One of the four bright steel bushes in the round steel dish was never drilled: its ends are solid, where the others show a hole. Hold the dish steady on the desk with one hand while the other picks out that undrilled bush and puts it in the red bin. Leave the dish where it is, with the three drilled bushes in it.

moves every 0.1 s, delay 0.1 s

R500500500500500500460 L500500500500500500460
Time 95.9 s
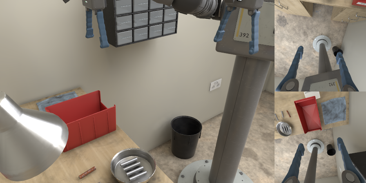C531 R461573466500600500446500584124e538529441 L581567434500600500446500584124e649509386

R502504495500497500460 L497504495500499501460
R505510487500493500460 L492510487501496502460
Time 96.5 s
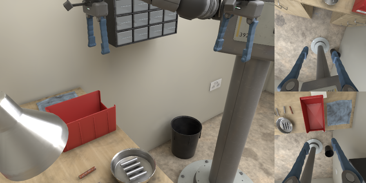C531 R464579458500600500435500576083e542533439 L576573426495600502440496580076e650513383

R519538452500474500500 L468537448502486510460
R519539452500474500500 L468537447501486510469
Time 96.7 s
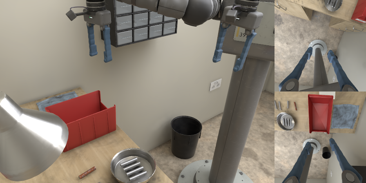C531 R466585451500600500425500566070e546537436 L571579418490599502435491575046e652518380

R519539451500474500500 L467537447501486511500
R518539452500473500500 L467538446501486511500e505540488
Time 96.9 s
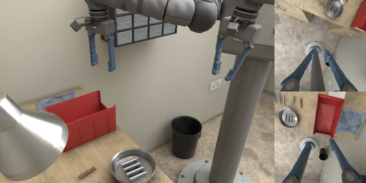C531 R469591443500600500416500555070e550542434 L565584410485599503430487570029e653524378

R518539451499473500500 L466539447501486511500
R518539452499473500500 L465540448502486510500
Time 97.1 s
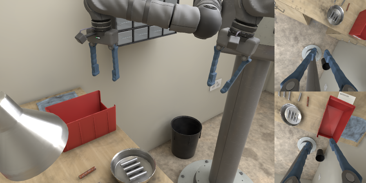C531 R472597436500600501409499542070e553546433 L560590402479598502425482564029e654529376

R518539451499474500500e515534498 L464541451502486510500
R519538451500474500500e511544501 L463542453501486510500
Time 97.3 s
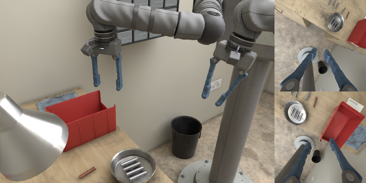C531 R475603428500600500404500528070e557551432 L555597394474597502422478558029e653536375

R519539452500474500500e508548503 L462544457501487510500
R519539452500473499500e506545505 L460546460501488509500
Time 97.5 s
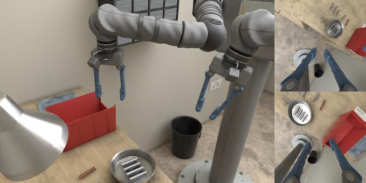C531 R477609420500600501401499515070e559557432 L549603387469595501419473552029e652542375

R519540452499473499500 L458548465501489509500
R519539451499473499500 L457550469501490508500
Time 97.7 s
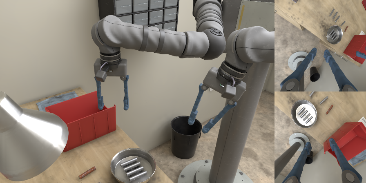C531 R480615413500600501400500500070e560564433 L543610380465594500417469546029e650548375

R519539451499474500500 L455552476500491507500
R519539452499474500500 L454553482500492506500
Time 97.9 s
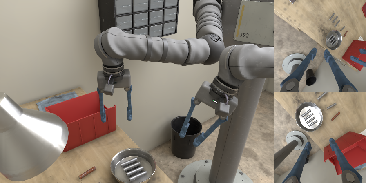C531 R483621405500600501401500485070e560569433 L536618376461592499416465542029e646554377

R518541453499475500500 L454553490500494505500
R518545456499476500500 L455551496500496504500
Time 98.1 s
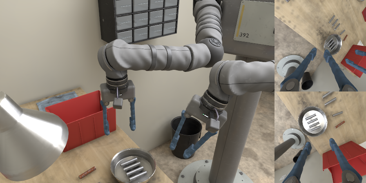C531 R486628397500600501404500471070e560572434 L529627373459591497415463538029e640560380

R517544464499481500500 L461544501499497503500
R514540476499487500500 L469535505
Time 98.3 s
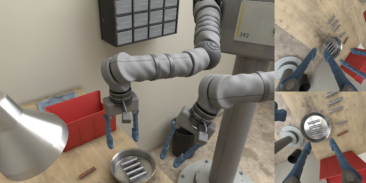C531 R489634390500600501409500459070e559575435 L522635372458590497415461536029e634566384

R509529487 L479523505
R504517494 L488513504
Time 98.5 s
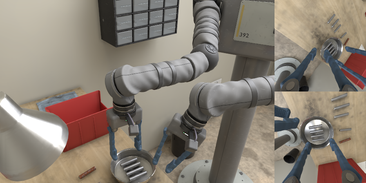C531 R491641386500600501412501453070e558578436 L517640373457590496415461535029e628569389

hold
hold
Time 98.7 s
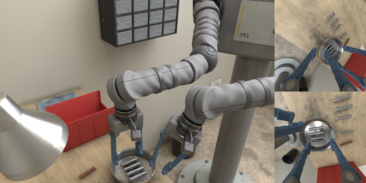C531 R492643386500600500412500452070e557580437 L516642373457590496415461535029e625571392

L499500500
hold
hold
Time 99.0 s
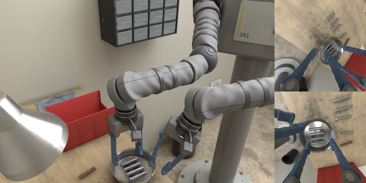C531 R492644386500600500412500452070e557580437 L515643374456590495415461535029e625571392

L498504501
L495510503500501500500
L493517504
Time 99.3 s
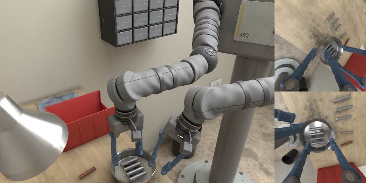C531 R492644386500600500412500452070e557580437 L515643374456590495415461535029e625571392

L492521505
L492522505501501500500
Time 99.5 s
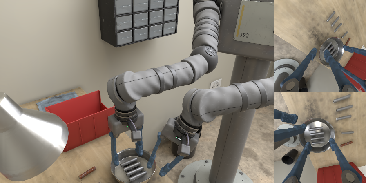C531 R492644386500600500412500452070e558580437 L514646374456590496415461536029e623572394

L493520504
L494515503
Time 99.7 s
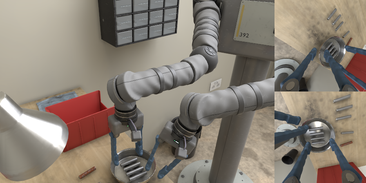C531 R492644386500600500412500452070e558580437 L513649375456590497416461536029e621574396

hold
hold
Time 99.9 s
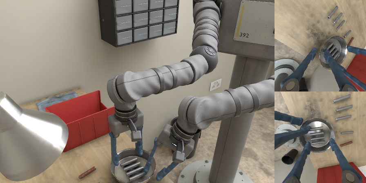C531 R492644386500600500412500452070e558580437 L512652375456590497416460536029e619576399

hold
hold
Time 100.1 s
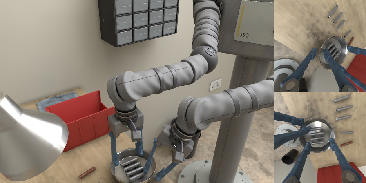C531 R492644386500600500412500452070e558580437 L511652376456590497416460536029e619576399

L500500500499500500471
hold
hold
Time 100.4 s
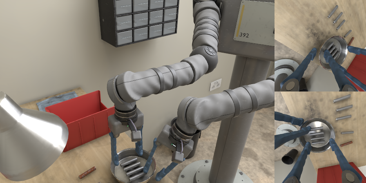C531 R492644386500600500412500452070e558580437 L511652376456590497416460536029e619576399

L500500499500500500500
hold
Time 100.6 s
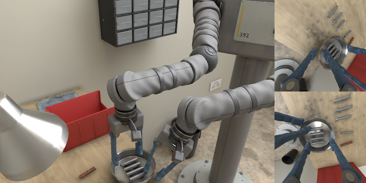C531 R492644386500600500412500452070e558580437 L511652376456590496416461537020e619576399

hold
hold
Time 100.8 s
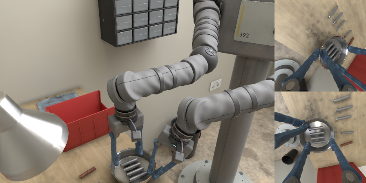C531 R492644386500600500412500452070e558580437 L512652375456590496416461537004e619576399

hold
hold
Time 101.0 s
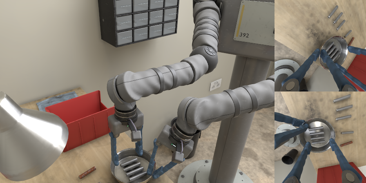C531 R492644386500600500412500452070e558580437 L512652375456590496416461537004e619576399

hold
hold
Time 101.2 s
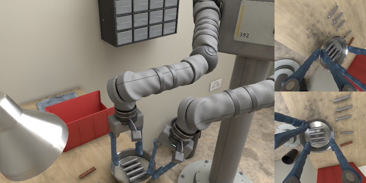C531 R492644386500600500412500452070e558580437 L512652375456590496416461537004e619576399

hold
hold
L499499500
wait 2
R501501500
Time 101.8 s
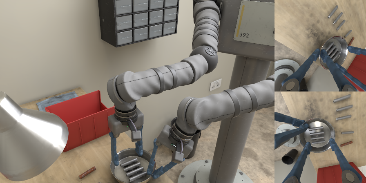C531 R492644386500600500412500452070e558580437 L511652375457590496416461537004e619576400

R505508498500501500500
R510515497
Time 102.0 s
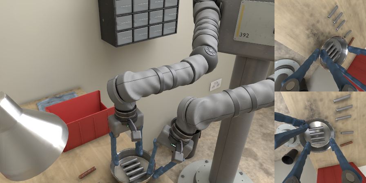C531 R492644386500600500412500452070e558580437 L511652375457590496416461537004e618576400

R511521496500502500500
R509522497
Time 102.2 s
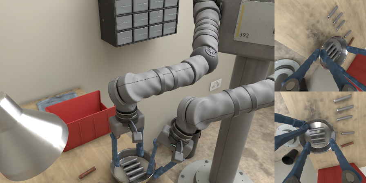C531 R493645385500600500412500452070e558581437 L511652375457590496416461537004e618576400

R505522498
R502519499
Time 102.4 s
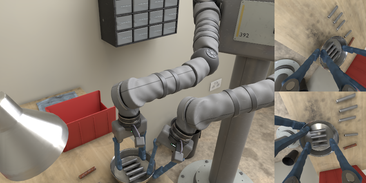C531 R495649385500600500412500453070e559583438 L511652375457590496416461537004e618576400

R501514500
hold
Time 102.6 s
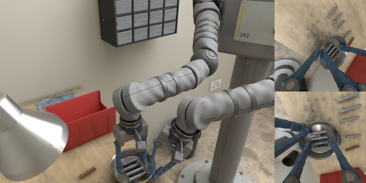C531 R495652384500600500412500453070e559584438 L511652375457590496416461537004e618576400

hold
hold
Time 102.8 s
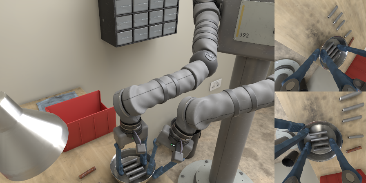C531 R495654384500600500412500453070e559585439 L511652375457590496416461537004e618576400

R500500500500500500460
R500500500500500500460
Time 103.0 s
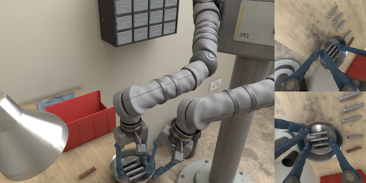C531 R495654384500600500412500453070e559585439 L511652375457590496416461537004e618576400

R500500500500500500460
R500499500500500500460
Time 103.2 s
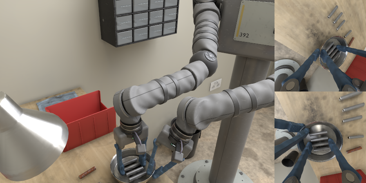C531 R495654384500600500412500453061e559585439 L511652375457590496416461537004e618576400

R500499500500500500490
R500499500500500500490
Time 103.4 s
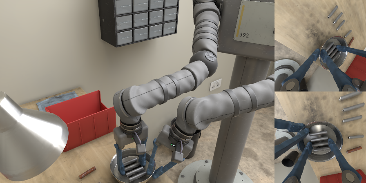C531 R495654384500600500412500453060e559585439 L511652375457590496416461537004e618576400

R500500500500500500490
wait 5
R499487500
R498474501
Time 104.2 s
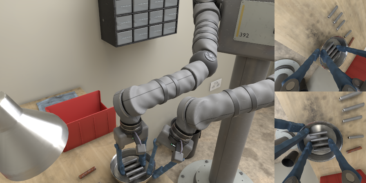C531 R495654384500600500412500453060e559585439 L511652375457590496416461537004e618576400

R491460506500499500500
R484452514500498500500
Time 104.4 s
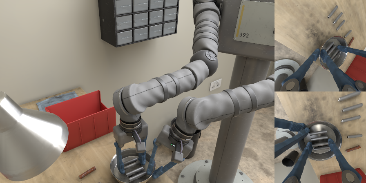C531 R495651384500600500412500453060e559584438 L511652375457590496416461537004e618576400

R475447521
R469444527501498500500
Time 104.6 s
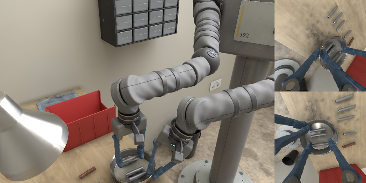C531 R493644386500600500412500453060e559581437 L511652375457590496416461537004e618576400

R462447532501497500500
R456453537501497500500
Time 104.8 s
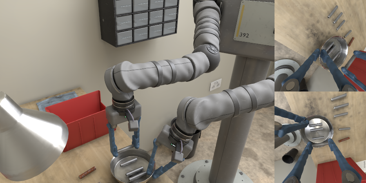C531 R489636390500600499412499452060e558577436 L511652375457590496416461537004e618576400

R450463541500497499500
R447472544500497499500
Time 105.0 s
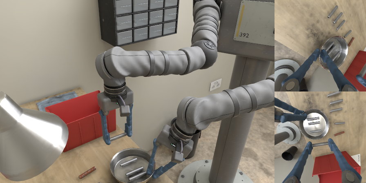C531 R482628395500600500413500450060e555574436 L511652376457590496416461537004e618576400

R444481547500497500500
R443488548500497500500
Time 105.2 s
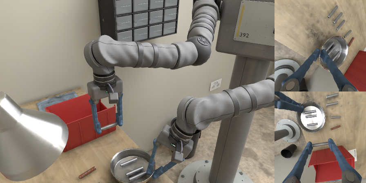C531 R474623402500600500414500449060e549571437 L511652376457590496416461537004e618576400

R442494548500497501500
R441499548500497501500
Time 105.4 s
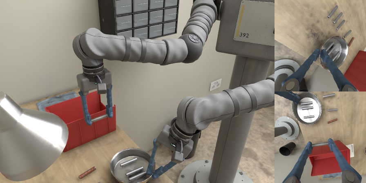C531 R465620409500600500415500447060e542570439 L511652376457590496416461537004e618576400

R443502548500497501500
R446503545500497501500
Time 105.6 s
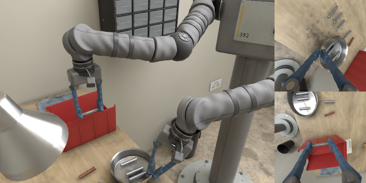C531 R456620417500600500416500446060e534569443 L511652376457590496416461537004e618576400

R455503538
R466503529
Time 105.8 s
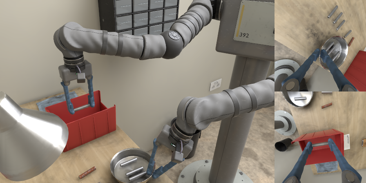C531 R447620424500600500417500445060e526569447 L511652375457590496416461537004e618576400

R479502518500499500500
hold
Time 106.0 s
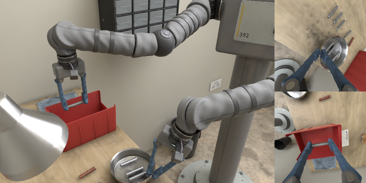C531 R441621430500600500417500444060e521569451 L511652375457590496416461537004e618576400

hold
hold
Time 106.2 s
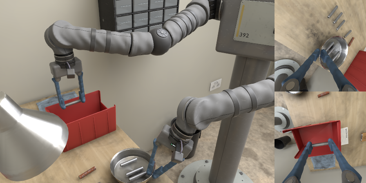C531 R439621432500600500418500443060e518569453 L511652375457590496416461537004e618576400

hold
R500512500
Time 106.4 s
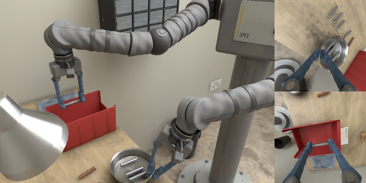C531 R438621432500600500418500443060e518569453 L511652375457590496416461537004e618576400

R500525500
R500544500
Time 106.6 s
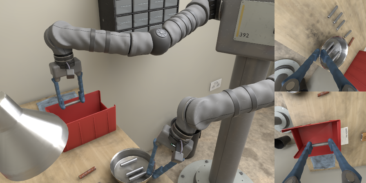C531 R438623432500600500418500443060e518569454 L511652376457590496416461537004e618576400

R499557500
R499564500
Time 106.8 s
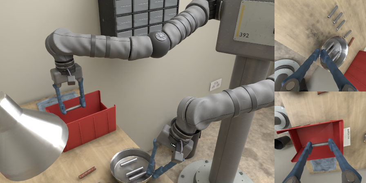C531 R438630432500600500418501443060e518572455 L511652376457590496416461537004e618576400

R500563500499500501500
R500553500
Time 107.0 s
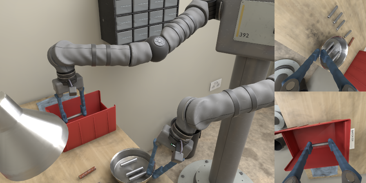C531 R438640432501600501418501443060e517577457 L511652375457590496416461537004e618576400

R500542500
R500532500
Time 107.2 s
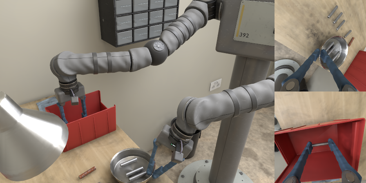C531 R438648432500600500418500443060e517582459 L511652375457590496416461537004e618576400

R500525500
R500517500
